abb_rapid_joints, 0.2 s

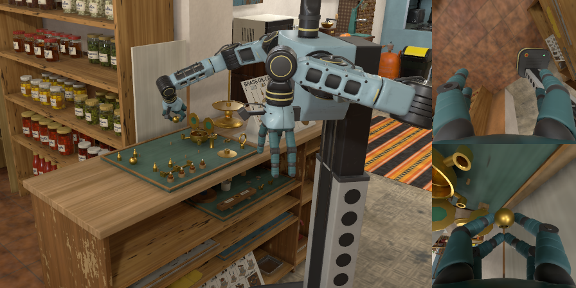R joints 52 66 -73 73 47 -89 35, 414 -604 106, -24 -59 -77, 93 -37 0, 25, tips 18 -20 130, 19 21 131, -19 6 126, -19 -6 126. L joints 93 116 -74 133 -78 105 -72, 264 429 335, 0 0 -100, 0 -100 0, 112, tips 19 66 131, 19 -66 131, -19 -66 131, -19 66 131. Torso joints 782. Base. Camera 552 1350 751, -15 -92 -37, -99 16 1
T_ROB_R: MoveAbsJ [51.9,66.3,-72.8,72.8,46.9,-89.4,34.9], vmax, fine, tool0;
T_ROB_R: g_MoveTo 24.8;
T_ROB_R: Set_thumb [18.2,-19.8,130.5];
T_ROB_R: Set_index [18.6,21.3,130.9];
T_ROB_R: Set_middle [-18.6,5.9,126.1];
T_ROB_R: Set_ring [-18.6,-6.0,126.3];
T_ROB_L: MoveAbsJ [93.1,115.8,-74.0,132.8,-77.9,104.7,-71.6], vmax, fine, tool0;
T_ROB_L: g_MoveTo 111.7;
T_ROB_L: Set_thumb [18.6,66.1,131.0];
T_ROB_L: Set_index [18.6,-66.1,131.0];
T_ROB_L: Set_middle [-18.6,-66.1,131.0];
T_ROB_L: Set_ring [-18.6,66.1,131.0];
Set_torso [782.5];
Set_base [0.0,0.0,0.0];

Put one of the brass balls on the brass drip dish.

T_ROB_R: MoveAbsJ [51.7,77.7,-70.3,82.9,51.7,-93.9,36.2], vmax, fine, tool0;
T_ROB_R: g_MoveTo 9.9;
T_ROB_R: Set_thumb [18.2,-4.1,124.7];
T_ROB_R: Set_index [18.6,-3.6,120.9];
T_ROB_R: Set_middle [-18.6,-1.5,122.8];
T_ROB_R: Set_ring [-18.6,1.5,122.8];
